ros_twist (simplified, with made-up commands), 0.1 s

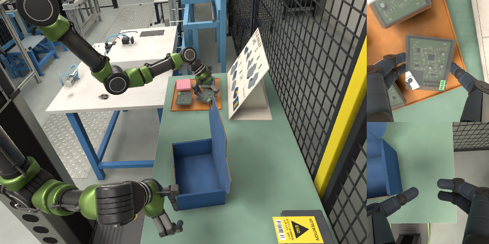R 498 -288 132, 50 0 -87, 1 -100 0, 30, tips 0 -24 130, 12 23 131, -12 23 131. L 617 436 30, 9 14 -99, 83 -55 0, 71, tips 0 45 143, 12 -43 144, -12 -43 145. Base. Camera 577 -667 788, -7 77 -64, 100 0 -10

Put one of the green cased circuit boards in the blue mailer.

right_twist: {linear: {x: 0.000, y: 0.000, z: 0.000}, angular: {x: 0.00, y: 0.00, z: 0.00}}
right_gripper: {position: 0.030}
right_thumb: {thumb_x: 0.000, thumb_y: 0.000, thumb_z: 0.000}
right_index: {index_x: 0.000, index_y: 0.000, index_z: 0.000}
right_middle: {middle_x: 0.000, middle_y: 0.000, middle_z: 0.000}
left_twist: {linear: {x: 0.000, y: 0.000, z: 0.000}, angular: {x: 0.00, y: 0.00, z: 0.00}}
left_gripper: {position: 0.057}
left_thumb: {thumb_x: 0.000, thumb_y: 0.000, thumb_z: 0.000}
left_index: {index_x: 0.000, index_y: 0.000, index_z: 0.000}
left_middle: {middle_x: 0.000, middle_y: 0.000, middle_z: 0.000}
cmd_vel: {linear: {x: 0.000, y: 0.000}, angular: {z: 0.00}}
